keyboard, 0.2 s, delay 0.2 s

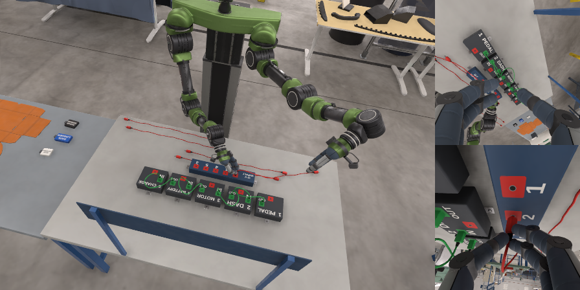R 186 1114 730, 60 76 -26, 20 17 96, 1, tips 0 -7 146, 12 14 147, -12 8 147. L 406 735 514, -42 90 -5, -66 -35 -67, 26, tips 0 22 146, 12 -21 147, -12 -21 147. Base. Camera 1203, 6 78 63, 100 -8 0

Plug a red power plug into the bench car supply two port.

R> a1 f6 w3 x1 thumb 0 3 -1 index 0 -2 -2 middle 0 -2 -1 L> x1
